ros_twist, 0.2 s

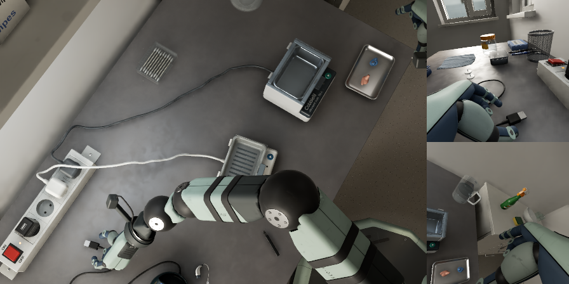R 559 60 292, 0 0 -100, 100 0 0, 61, tips 13 -11 103, 13 89 104, 5 37 62, -8 33 55. L 329 731 27, 30 58 -75, 88 -47 -1, 23, tips 12 -14 104, 13 -64 105, 5 -36 63, -8 -34 56. Camera 258 506 1037, 24 -7 -97, -23 -97 1

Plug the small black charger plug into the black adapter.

right_twist: {linear: {x: 0.000, y: 0.000, z: 0.000}, angular: {x: 0.00, y: 0.00, z: 0.00}}
right_gripper: {position: 0.061}
right_thumb: {thumb_x: 0.000, thumb_y: 0.000, thumb_z: 0.000}
right_index: {index_x: 0.000, index_y: 0.000, index_z: 0.000}
right_middle: {middle_x: 0.000, middle_y: 0.000, middle_z: 0.000}
right_ring: {ring_x: 0.000, ring_y: 0.000, ring_z: 0.000}
left_twist: {linear: {x: 0.010, y: 0.021, z: -0.032}, angular: {x: 0.00, y: 0.00, z: 0.00}}
left_gripper: {position: 0.019}
left_thumb: {thumb_x: -0.001, thumb_y: -0.014, thumb_z: 0.000}
left_index: {index_x: 0.000, index_y: 0.012, index_z: 0.000}
left_middle: {middle_x: 0.000, middle_y: 0.000, middle_z: 0.000}
left_ring: {ring_x: 0.000, ring_y: 0.000, ring_z: 0.000}
